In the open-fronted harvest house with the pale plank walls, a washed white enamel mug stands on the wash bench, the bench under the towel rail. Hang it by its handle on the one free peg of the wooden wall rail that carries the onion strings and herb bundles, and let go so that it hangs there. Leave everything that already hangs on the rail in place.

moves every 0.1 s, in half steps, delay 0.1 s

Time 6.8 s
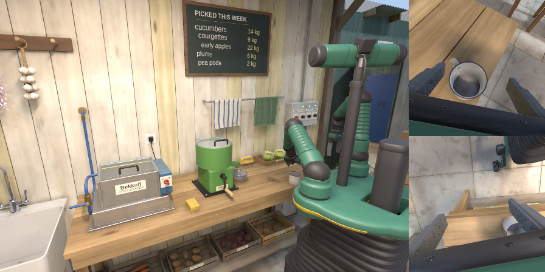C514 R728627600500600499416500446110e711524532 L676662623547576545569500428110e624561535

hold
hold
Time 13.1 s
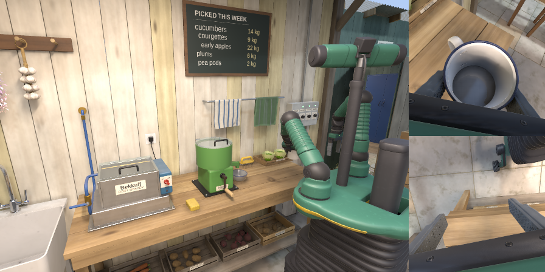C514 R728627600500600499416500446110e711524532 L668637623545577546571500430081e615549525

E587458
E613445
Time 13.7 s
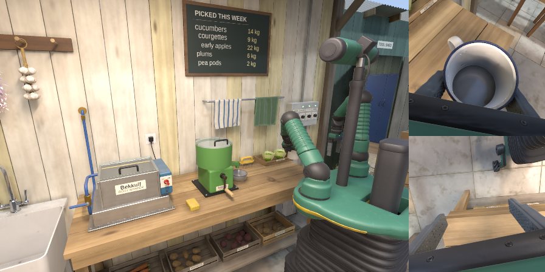C514 R728627600500600499416500446110e711524532 L668637623545577546571500430081e615549525

E669417
E662421
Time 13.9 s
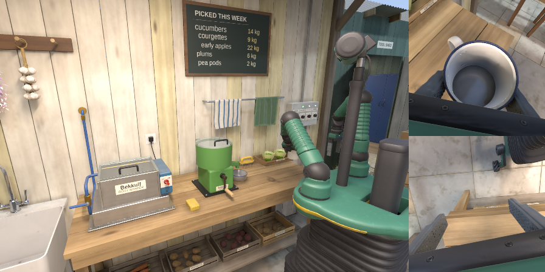C514 R728627600500600499416500446110e711524532 L668637623545577546571500430081e615549525

E649427
E631436
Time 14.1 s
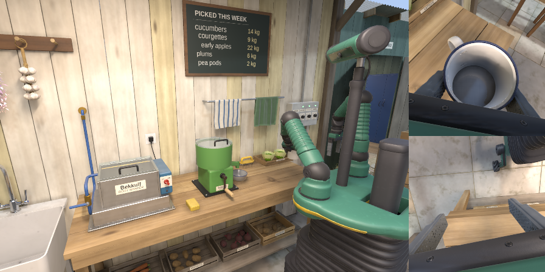C514 R728627600500600499416500446110e711524532 L668637623545577546571500430081e615549525

E608447
E581460
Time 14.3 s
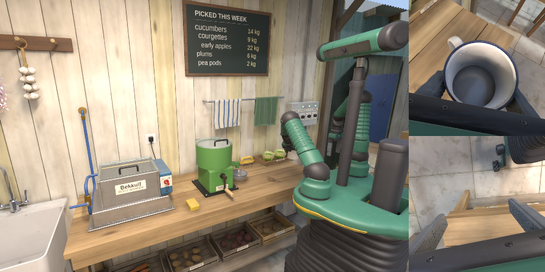C514 R728627600500600499416500446110e711524532 L668637623545577546571500430081e615549525

E551474
hold
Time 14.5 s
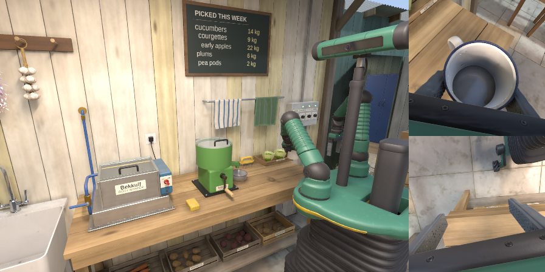C514 R728627600500600499416500446110e711524532 L668637623545577546571500430081e615549525

hold
hold
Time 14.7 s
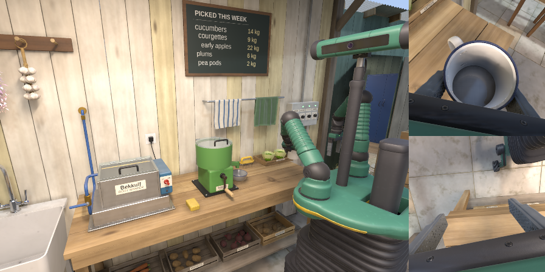C514 R728627600500600499416500446110e711524532 L668637623545577546571500430081e615549525

hold
hold
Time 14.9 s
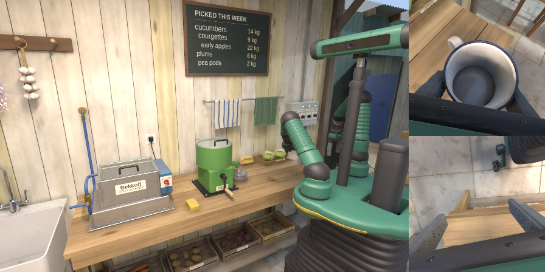C514 R728627600500600499416500446110e711524532 L668637623545577546571500430081e615549525

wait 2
R499494497 L499494497
R499486497e501490503 L499486497e494496503
R500478496e501480503 L500476496e494484503
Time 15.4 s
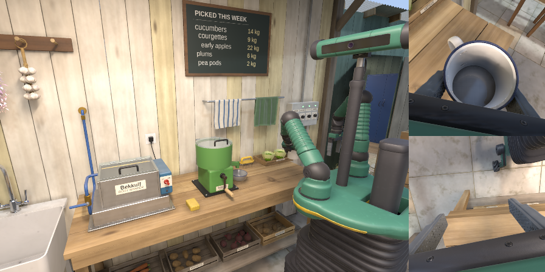C514 R728627600500600499416500446110e711524532 L668637623545577546571500430081e615549525

R500468496e501470503 L500466496e498472504
R498460495e501464503 L497460496e501466503
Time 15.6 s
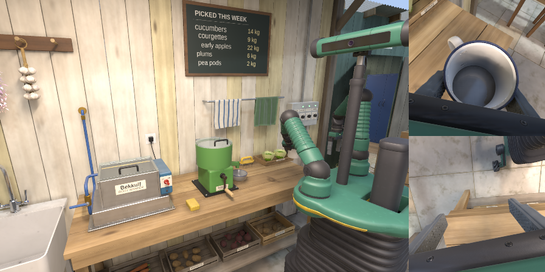C514 R728623600500600499416500446110e711520532 L668633623545577546571500430081e614546525

R499452497e499460502 L497450496e502460501
R499444497e500458500 L500444496e504456497
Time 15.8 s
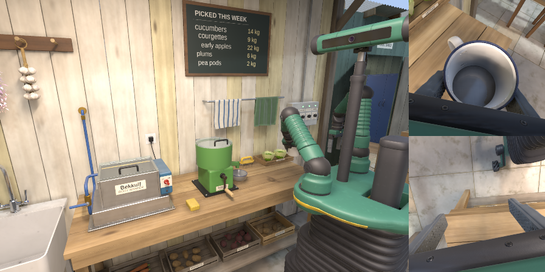C514 R728620600500600499416500446110e711518532 L668629623545577546571500430081e614544525

R497446496e500458500 L499446497e503456499
R500452496e501458503 L499452497e501460503
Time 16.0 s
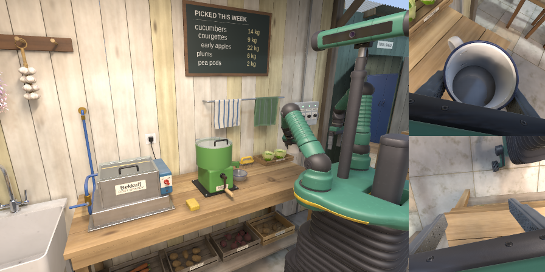C514 R728614600500600499416500446110e711513531 L668624623545577546571500430081e614539525

R500458496e502458505 L500456496e501462503
R499456497e502458505 L500456496e501460503
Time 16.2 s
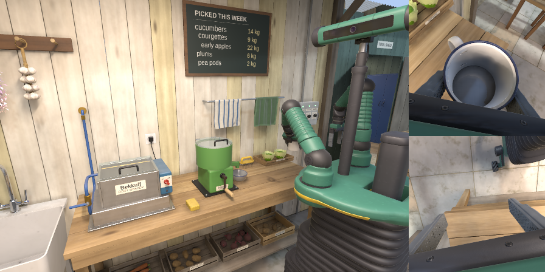C514 R728609600500600500416500446110e711509531 L668619623545577546571500430081e614534525

R499454497e501458503 L499454497e501460503
R499456497e500458504 L497454496e501460503
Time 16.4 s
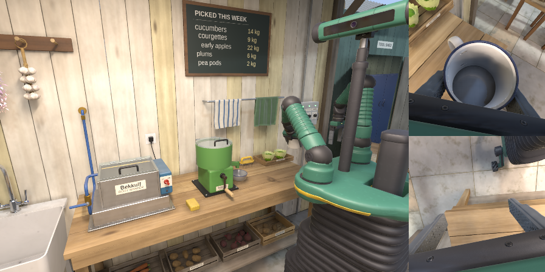C514 R728604600500600499416500446110e711502531 L668613623545577546571500430081e614527525

R500456496e501458503 L498454495e501460503
R500454496e501458503 L500452496e502460501
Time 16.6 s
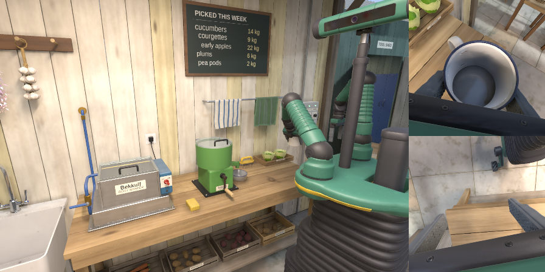C514 R728601600500600499416500446110e711499531 L668610623545577546571500430081e614525525

R500454496e501460503 L500454496e501460503
R499458497e500460504 L500458496e501462503
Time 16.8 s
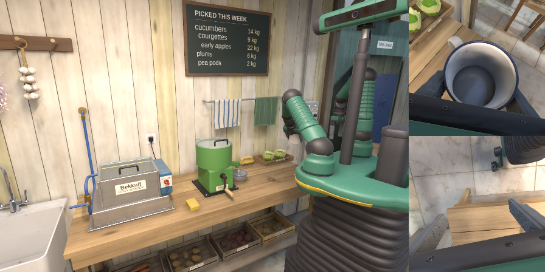C514 R728596600500600499416500446110e711495531 L668605623545577546571500430081e614520525

R499456497e501460503 L499456497e501462503
R497456496e501460503 L497456496e501462503
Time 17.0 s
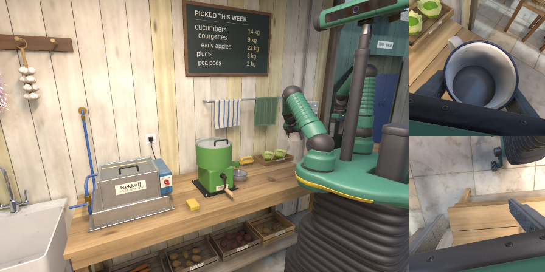C514 R728592600500600499416500446110e711491531 L668601623545577546571500430081e614516525

R500456496e501460503 L497454496e501460503
R500456496e501460503 L500454496e501460503
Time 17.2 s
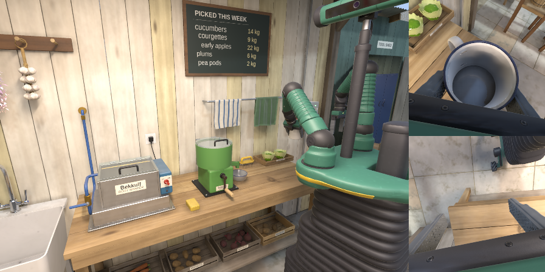C514 R728587600500600499416500446110e711486531 L668597623545577546571500430081e614512525

R500458496e502460505 L500456496e501462503
R498456495e501460503 L500456496e501462503
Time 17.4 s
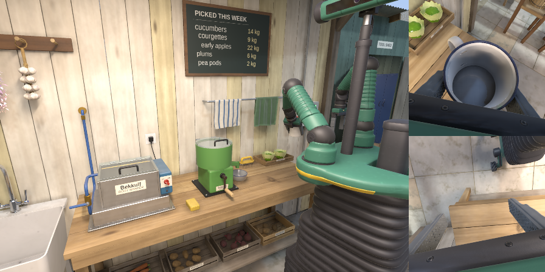C514 R728583600500600500416500446110e711482531 L668592623545577546571500430081e614507525

R500458496e501460503 L498458495e501462503
R499458497e500460504 L498456495e501462503
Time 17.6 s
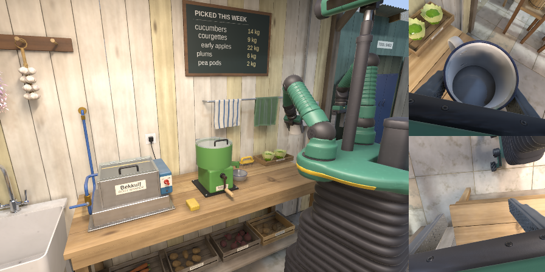C514 R728577600500600500416500446110e711475531 L668587623545577546571500430081e614501525

R497456496e500460504 L500456496e501462503
R497454496e501460503 L499454497e501462503
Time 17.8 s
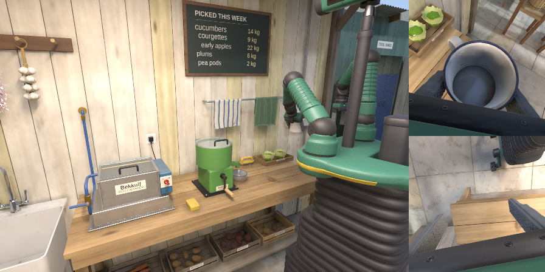C514 R728574600500600499416500446110e711473531 L668584623545577546571500430081e614498525

R500458496e503460504 L499456497e501462503
R500464496e502460508 L498462495e500464504
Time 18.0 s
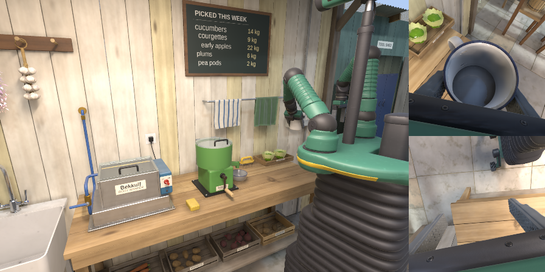C514 R728570600500600499416500446110e711469531 L668579623545577546571500430081e614494525

R500472496e502462510 L498472495e499470506
R500480496e501476507 L499480497e499482506
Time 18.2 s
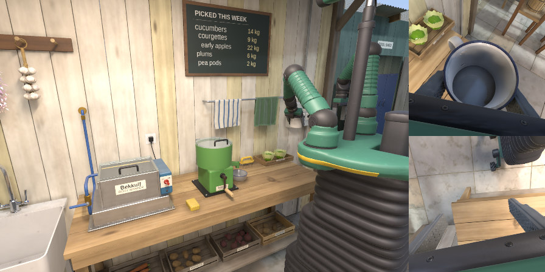C514 R728566600500600500416500446110e711464532 L668576623545577546571500430081e614490525

Le501496503
hold
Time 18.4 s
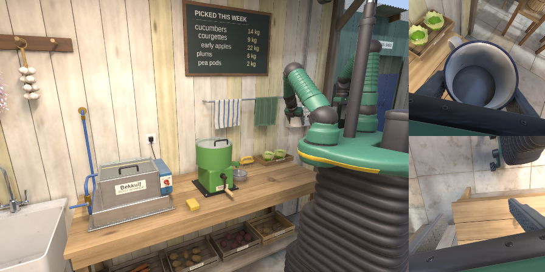C514 R728565600500600499416500446110e711461532 L668575623545577546571500430081e614487525

L498494495
hold
